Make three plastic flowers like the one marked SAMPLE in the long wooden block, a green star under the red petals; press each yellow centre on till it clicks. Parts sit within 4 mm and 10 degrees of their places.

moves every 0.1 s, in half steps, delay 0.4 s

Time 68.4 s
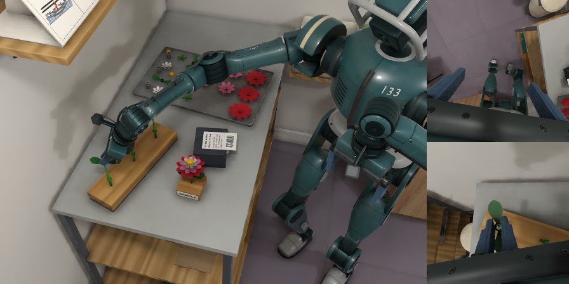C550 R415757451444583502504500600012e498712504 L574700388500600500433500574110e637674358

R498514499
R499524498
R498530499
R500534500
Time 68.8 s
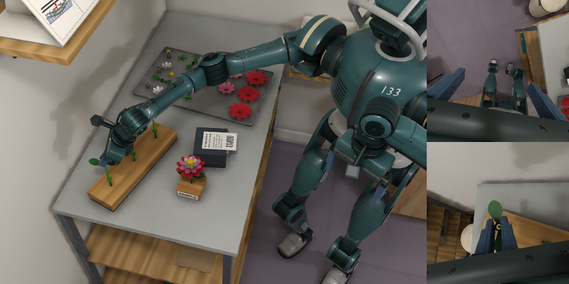C550 R414757451444583502504500600012e498712503 L574700389500600500433500574110e637674358

R500532500
R500526500
R502522501
R500516500
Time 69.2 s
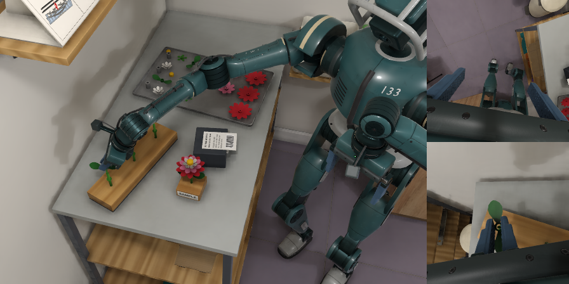C550 R414763450444583502504500600012e499714501 L574700389500600500433500574110e637674358

R500512500
R500508500
hold
hold
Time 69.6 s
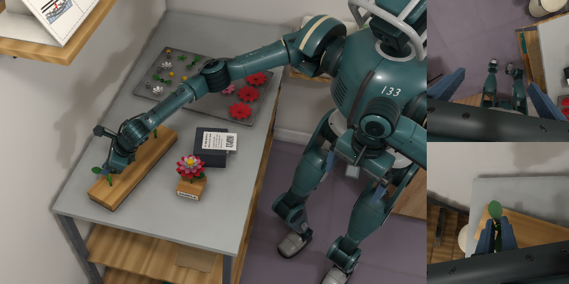C550 R414768450444583502504500600012e500716501 L574700389500600500433500574110e637674358

hold
R500502500
R500506500
R500510500
R500512500
R500512500
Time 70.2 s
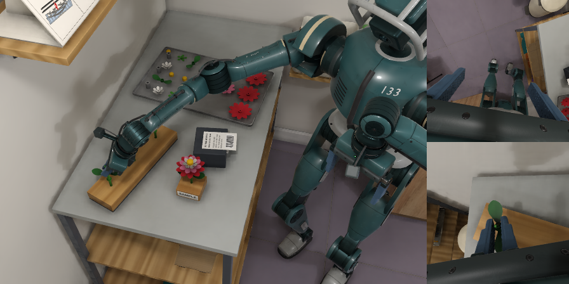C550 R414769450444583502504500600012e500717500 L574700389500600500433500574110e637674358

R500512500
R500510500
R500510500
R500510500
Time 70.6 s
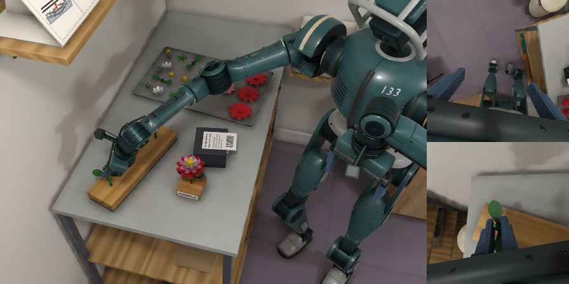C550 R414772450444583502504500600012e500718499 L574700389500600500433500574110e637674358

R500512500
R500510500
R500510500
R500508500
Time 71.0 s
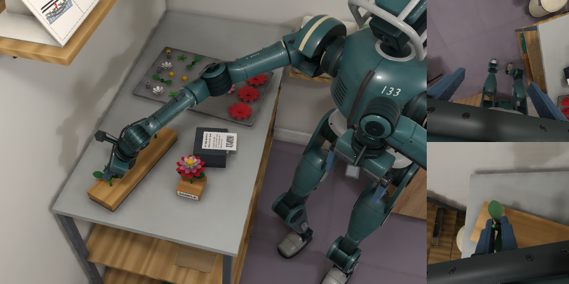C550 R414774450444583502504500600012e501718499 L574700389500600500433500574110e637674358

R500506500
hold
hold
R500502500500500500514
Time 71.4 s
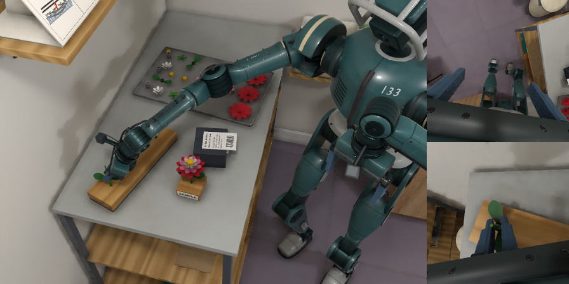C550 R414776450444583502504501600012e501720498 L574700389500600500433500574110e637674358

R499502502500500500509
hold
R500500500
R501490498
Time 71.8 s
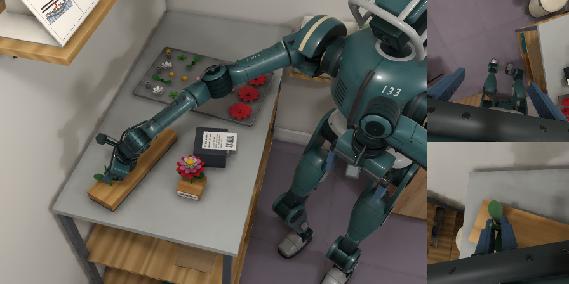C550 R414776450444583502504501600012e501720498 L574700389500600500433500574110e637674358

R500472500
R512454502e488478534
R535444500
R548434513500500500515
